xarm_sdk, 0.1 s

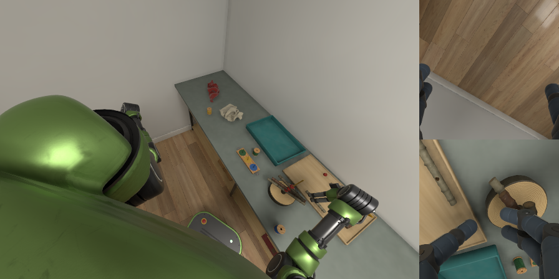R 506 -318 152, 7 24 -97, -73 67 11, 26, tips 0 -22 145, 12 21 147, -12 21 147. L 284 730 93, 0 0 -100, -100 0 0, 126, tips 0 75 145, 12 -74 147, -12 -74 147. Base. Camera 94 40 876, 48 30 -83, 53 -85 0
right.set_servo_cartesian([505.6, -318.0, 151.5, 173.3, 13.0, -134.1])
right.set_gripper_position(176)
right.move_thumb(0.0, -22.3, 145.4)
right.move_index(11.5, 20.8, 146.8)
right.move_middle(-11.5, 21.0, 146.6)
left.set_servo_cartesian([283.9, 729.8, 92.9, 179.8, -0.1, -90.0])
left.set_gripper_position(850)
left.move_thumb(0.0, 75.2, 145.4)
left.move_index(11.5, -74.1, 146.5)
left.move_middle(-11.5, -74.1, 146.5)
base.move(0.0, 0.0, 0.0)

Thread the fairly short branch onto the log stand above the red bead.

right.set_servo_cartesian([537.3, -366.9, 107.7, 176.5, 4.2, -128.8])
right.move_thumb(0.0, -22.6, 145.4)
right.move_index(11.5, 21.2, 146.9)
left.set_servo_cartesian([283.3, 729.9, 92.9, 179.9, -0.1, -90.0])
